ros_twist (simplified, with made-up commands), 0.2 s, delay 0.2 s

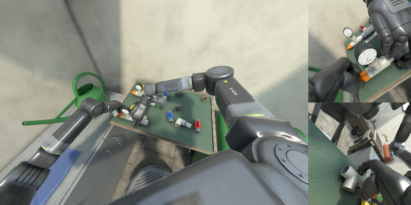R 413 -50 38, 24 25 -94, -73 68 -1, 45, tips 15 17 124, 24 77 125, 6 77 125, -10 40 60, -21 39 55. L 497 51 40, 0 -1 -100, -75 66 0, 6, tips 15 -31 124, 16 -59 126, 6 -45 62, -10 -43 56, -22 -41 51. Base. Head -20 49. Camera 67 -27 599, 61 -23 -76, -35 -94 0

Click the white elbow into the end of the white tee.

right_twist: {linear: {x: -0.002, y: 0.002, z: 0.012}, angular: {x: 0.00, y: 0.00, z: 0.00}}
right_gripper: {position: 0.046}
right_thumb: {thumb_x: 0.000, thumb_y: 0.000, thumb_z: 0.000}
right_index: {index_x: 0.000, index_y: 0.000, index_z: 0.000}
right_middle: {middle_x: 0.000, middle_y: 0.000, middle_z: 0.000}
right_ring: {ring_x: 0.000, ring_y: 0.000, ring_z: 0.005}
right_little: {little_x: -0.002, little_y: -0.001, little_z: 0.007}
left_twist: {linear: {x: 0.000, y: 0.000, z: 0.000}, angular: {x: 0.00, y: 0.00, z: 0.00}}
left_gripper: {position: 0.000}
left_thumb: {thumb_x: 0.000, thumb_y: 0.000, thumb_z: 0.000}
left_index: {index_x: 0.000, index_y: 0.000, index_z: 0.000}
left_middle: {middle_x: 0.000, middle_y: 0.000, middle_z: 0.000}
left_ring: {ring_x: 0.000, ring_y: 0.000, ring_z: 0.000}
left_little: {little_x: 0.000, little_y: 0.000, little_z: 0.000}
cmd_vel: {linear: {x: 0.000, y: 0.000}, angular: {z: 0.00}}
head: {pan: 0.00, tilt: 0.00}
